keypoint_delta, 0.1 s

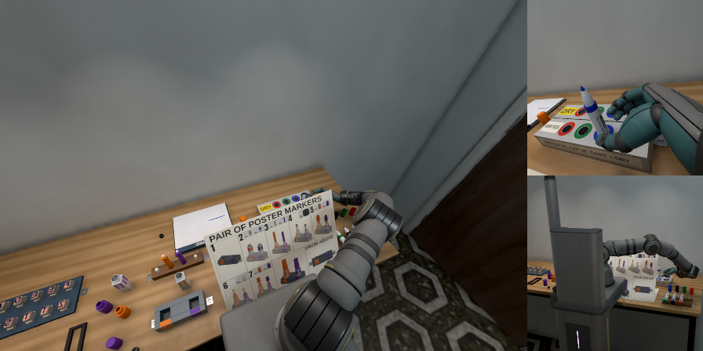R 206 681 542, -84 46 -30, -35 -3 94, 32, tips 13 17 105, 20 61 105, 5 62 105. Base. Camera 763, 0 69 72, 100 0 0

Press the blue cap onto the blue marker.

R516478489538544494523538497t500500500i500500500m500500500 B500500500
